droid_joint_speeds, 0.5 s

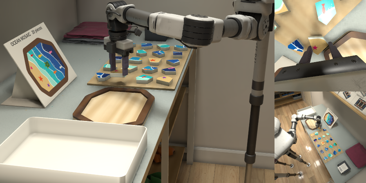R joints -45 98 87 106 82 91 84, 718 -74 70, 0 0 -100, -56 83 0, 55. Torso joints 550. Base. Camera 939 1526 626, -16 -91 -37, -98 18 -2

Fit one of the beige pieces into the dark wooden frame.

[-0.33, 0.02, 0.06, -0.33, -0.01, -0.02, -0.59, 0.57, 0.000, 0.000, 0.000, 0.000]
